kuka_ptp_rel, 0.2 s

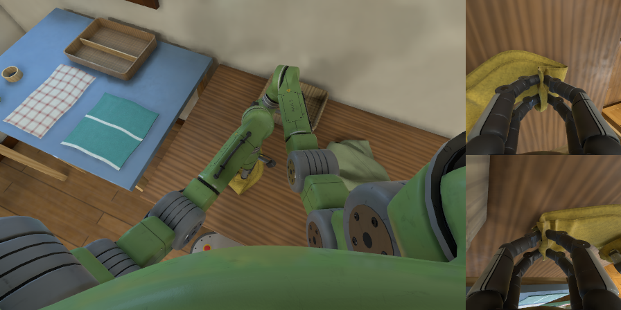R joints 4 3 47 39 162 117 -36, 526 -140 44, -8 37 -92, -99 9 12, 0, tips 18 -6 147, 18 10 147, -18 10 147, -18 -8 148. L joints -45 -1 44 54 57 -142 61, 351 -79 53, -18 15 -97, -75 62 24, 0, tips 18 5 148, 18 -11 147, -18 -8 147, -18 9 148. Torso joints 781. Base. Head -8 66. Camera 92 -10 804, 40 -6 -91, -14 -99 0

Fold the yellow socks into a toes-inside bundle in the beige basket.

R: PTP_REL {A1 1.36, A2 0.79, A3 0.17, A4 -0.80, A5 1.11, A6 2.71, A7 -2.24}
R: GRIP(0.0)
L: PTP_REL {A1 0.19, A2 2.65, A3 -1.55, A4 -2.04, A5 -0.62, A6 1.27, A7 0.07}
SET_torso({t1 -7.8})
